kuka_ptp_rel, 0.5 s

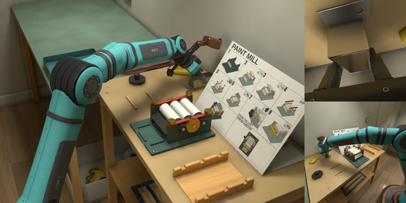R joints -43 26 79 -30 43 49, 825 601 35, 63 12 -77, -19 98 0, 45. Camera 280 -737 844, 20 81 -55, 97 -23 1

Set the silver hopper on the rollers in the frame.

PTP_REL {A1 3.28, A2 -6.39, A3 2.75, A4 19.18, A5 -0.32, A6 -31.65}
GRIP(34.5)
